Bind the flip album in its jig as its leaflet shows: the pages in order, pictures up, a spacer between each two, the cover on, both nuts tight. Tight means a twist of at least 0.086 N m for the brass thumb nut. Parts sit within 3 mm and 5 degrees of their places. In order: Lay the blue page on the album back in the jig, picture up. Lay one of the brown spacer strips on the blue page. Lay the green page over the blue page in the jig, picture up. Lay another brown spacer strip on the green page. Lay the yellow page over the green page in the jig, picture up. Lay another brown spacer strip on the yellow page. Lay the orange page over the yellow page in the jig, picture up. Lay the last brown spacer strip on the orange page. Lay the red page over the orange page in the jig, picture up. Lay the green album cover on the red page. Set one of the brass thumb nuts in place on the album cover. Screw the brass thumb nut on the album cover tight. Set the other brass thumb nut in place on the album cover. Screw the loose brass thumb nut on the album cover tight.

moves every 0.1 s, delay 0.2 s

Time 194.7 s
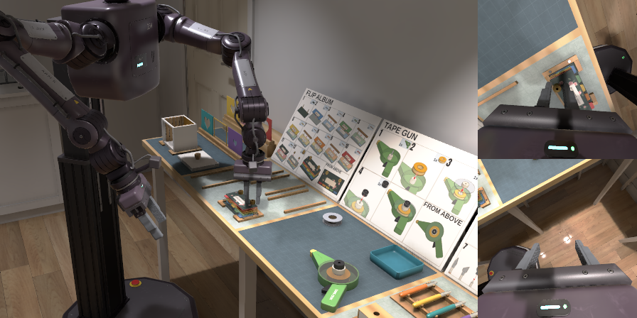C523 R456663526550587502505500400071e369548532 L512688610500600500400500501023e498583674

L500499501500443500500
L500499501500443500500
L499499502500442500500
L499500502500442500500
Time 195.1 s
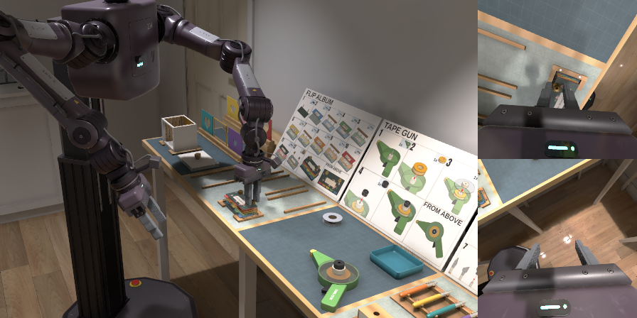C523 R456663526550587502505500400071e369548532 L512688610500600500435500424023e498589677

L499500501500443500500
L499499501500443500500
L499499501500443500500
L499499501500443499500
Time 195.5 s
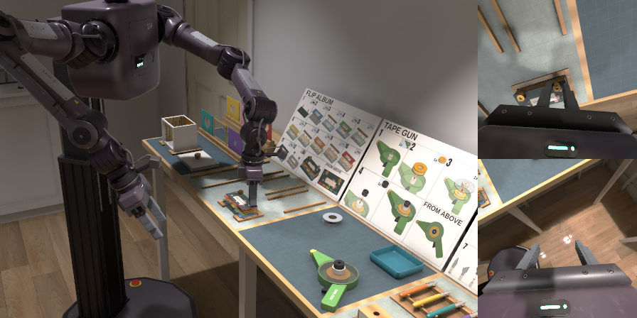C523 R456663526550587502505500400071e369548532 L512688610500600500518500402023e496596678

L499499502500443500500
L499499502500443500500
L500500502500443500500
L499499501500443500500
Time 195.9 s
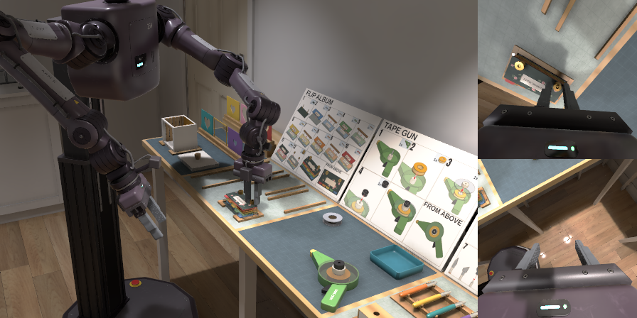C523 R456663526550587502505500400071e369548532 L512688610500600500587500451023e494601679

L499499501500442500500
L499500501500442500500
L499499501500443500500
L499499501500443500500
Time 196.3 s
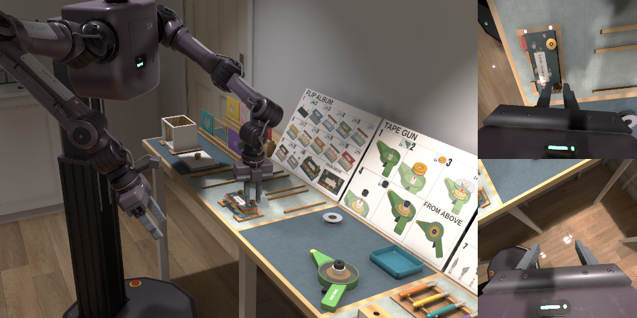C523 R456663526550587502505500400071e369548532 L512688610500600500597500526023e491605680

L499499502500443500500e495505497
L499499502500443500500
L499499501500443500500
L499500501500447500490
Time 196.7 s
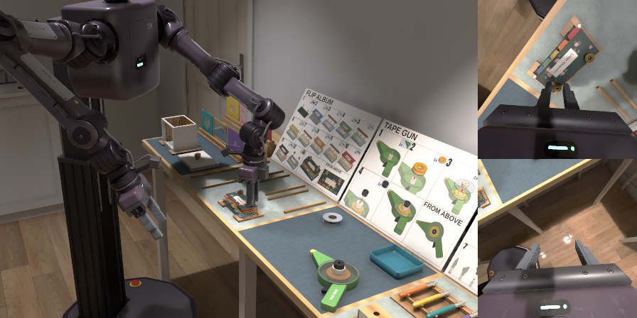C523 R456663526550587502505500400071e369548532 L512688610500600500531500595023e488609679

L499499501500467500500
hold
L499499502500498499500
hold
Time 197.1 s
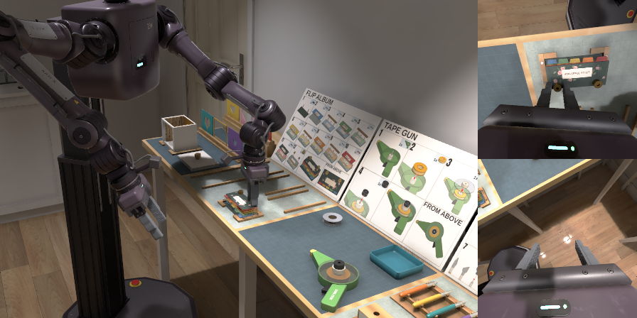C523 R456663526550587502505500400071e369548532 L512688610499600500470499595023e486612679

hold
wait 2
L499500501500525500500
L499500501500549500500
L500499501500556500500
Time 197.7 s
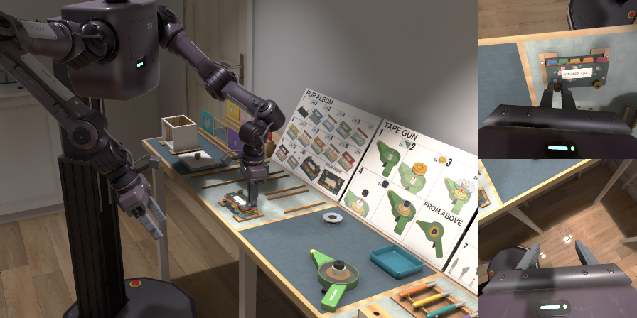C523 R456663526550587502505500400071e369548532 L512688610500600500470500595015e486612679

L500499501500557501500
L500499501500558500500
L499499501500558500500
L499499502500557500500
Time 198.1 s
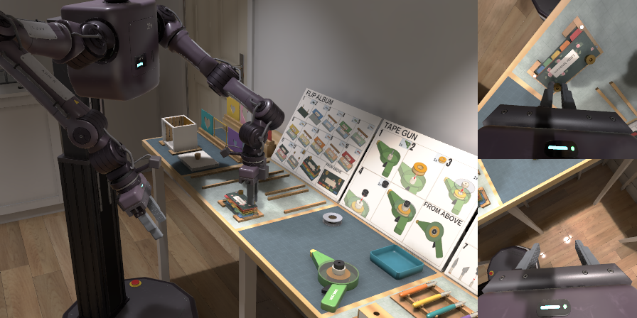C523 R456663526550587502505500400071e369548532 L512688610500600500548500588015e488609679

L499499502500557500500
L499499502500557500500
L499499501500557500500e507486496
L499499501500557500500
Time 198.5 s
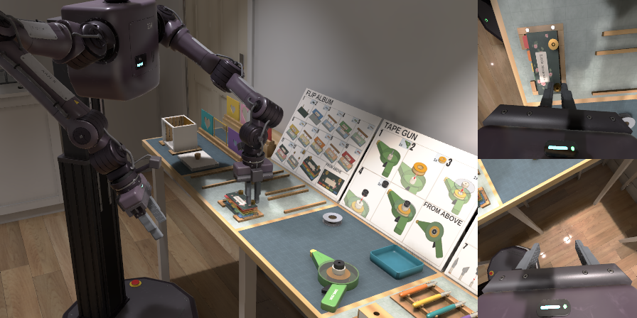C523 R456663526550587502505500400071e369548532 L512688610500600500598500519015e491605680

L499499501500558500500
L499499501500558500500
L499499501500557500500
L499499501500557500500
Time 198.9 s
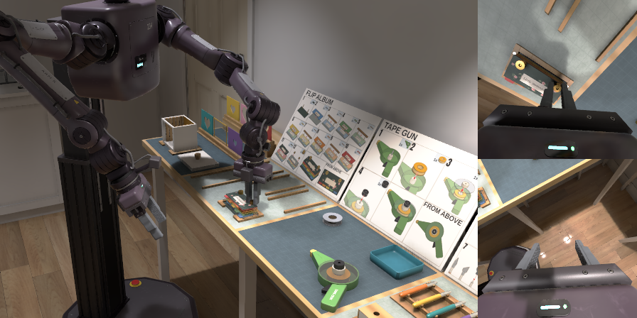C523 R456663526550587502505500400071e369548532 L512688610500600500577500436015e494600679

L499499501500557500500
L499499501499557500500
L499499501499557500500
L499499502500557500500
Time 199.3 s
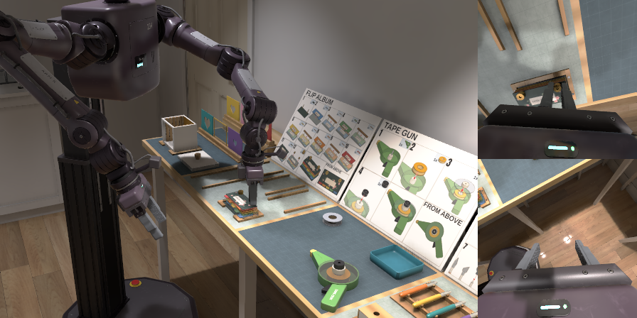C523 R456663526550587502505500400071e369548532 L512688610500600500501500400015e496595678

L499499502500557500500
L500499501500558500500
L500499501500558500500
L500499502499557500500
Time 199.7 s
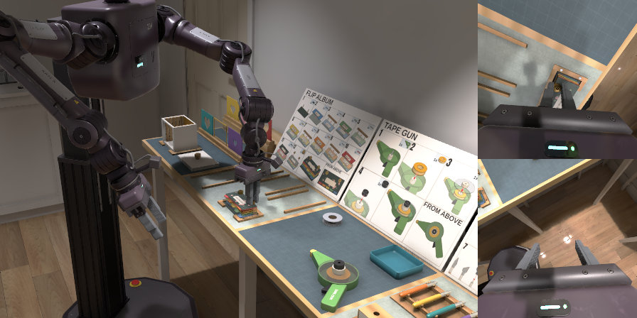C523 R456663526550587502505500400071e369548532 L512688610500600500423500436015e498589677

L499499502499557500500
L499499501500557500500
L499499501500553500508
L499499501500533500500
